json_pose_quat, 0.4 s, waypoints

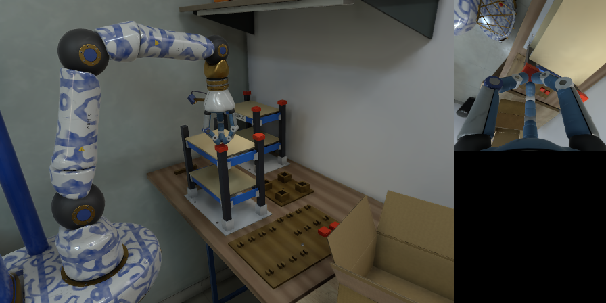R 470 29 311, -1 0 -100, 100 -1 -1, 6, tips 0 -12 145, 9 5 145, -9 5 145. Base. Camera 36 -731 649, 47 79 -40, 84 -53 -7
{"arm": {"position": [0.470, 0.029, 0.311], "rotation": [0.002, -0.709, -0.705, 0.004], "gripper": 0.006, "thumb": [0.000, -0.012, 0.145], "index": [0.009, 0.005, 0.145], "middle": [-0.009, 0.005, 0.145]}, "base": [0.000, 0.000, 0.000]}

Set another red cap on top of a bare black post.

{"arm": {"position": [0.534, -0.036, 0.329], "rotation": [0.001, -0.712, -0.702, 0.002], "gripper": 0.043, "thumb": [0.000, -0.030, 0.147], "index": [0.025, 0.014, 0.147], "middle": [-0.024, 0.014, 0.147]}}
